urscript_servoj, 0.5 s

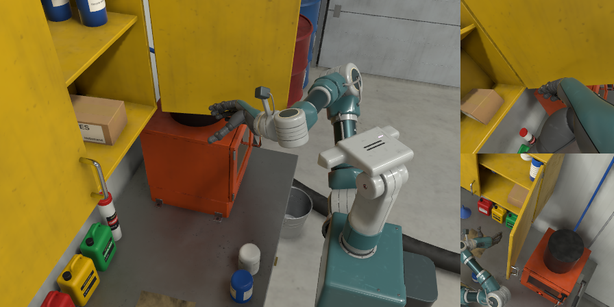R joints 158 55 -106 132 -104 102 -19, 440 -191 684, 87 22 -45, 25 -97 0, 96, tips 15 -18 120, 21 107 124, 4 106 125, -12 108 121, -28 105 102. Torso joints 891. Camera 188 576 1320, 19 -71 -68, -96 -27 1
servoj([2.7654, 0.9555, -1.8492, 2.3000, -1.8213, 1.7789, -0.3328])
rq_move(0)
set_thumb([0.015, -0.018, 0.120])
set_index([0.021, 0.107, 0.124])
set_middle([0.004, 0.106, 0.125])
set_ring([-0.012, 0.108, 0.121])
set_little([-0.028, 0.105, 0.102])
set_torso([0.891])

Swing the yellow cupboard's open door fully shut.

servoj([2.7322, 1.3537, -1.3039, 2.4270, -1.6580, 1.9467, -0.6283])
rq_move(16)
set_thumb([0.015, -0.009, 0.124])
set_index([0.021, 0.097, 0.125])
set_middle([0.004, 0.096, 0.125])
set_ring([-0.012, 0.097, 0.122])
set_little([-0.028, 0.098, 0.106])
